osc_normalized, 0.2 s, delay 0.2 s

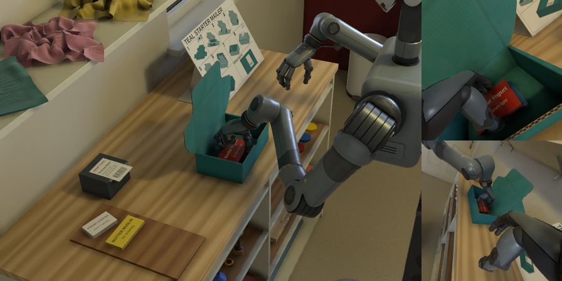R 439 -288 160, 6 6 -100, 59 80 8, 63, tips 17 7 124, 27 86 125, 6 87 124, -16 87 121. L 550 -10 41, 2 1 -100, -100 -4 -2, 70, tips 16 -4 124, 28 -91 125, 6 -90 124, -13 -42 57. Base. Camera -134 1408 1248, 38 -70 -60, -89 -45 -5

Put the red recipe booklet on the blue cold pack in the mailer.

[0.000, 0.000, 0.000, 0.000, 0.000, 0.000, -0.33, 0.000, 0.000, 0.000, 0.000, 0.000, 0.000, 0.000, 0.000, 0.000, 0.000, 0.000, 0.000, 0.002, 0.000, -0.008, 0.000, 0.000, 0.000, -0.14, 0.000, 0.000, 0.000, 0.000, 0.000, 0.000, 0.000, 0.000, 0.000, 0.000, 0.000, 0.000, 0.000, 0.000, 0.000]
